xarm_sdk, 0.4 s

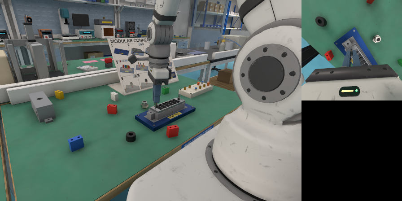R 431 -118 93, 1 0 -100, 87 -49 1, 7. Base. Camera 26 275 346, 67 -61 -42, -66 -75 4
arm.set_servo_cartesian([430.7, -117.7, 92.7, 179.5, -0.1, 60.7])
arm.set_gripper_position(50)
base.move(0.0, 0.0, 0.0)

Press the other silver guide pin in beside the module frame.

arm.set_servo_cartesian([430.4, -117.0, 85.2, 179.9, -0.3, 60.3])
arm.set_gripper_position(0)
base.move(-0.1, 0.0, 0.0)
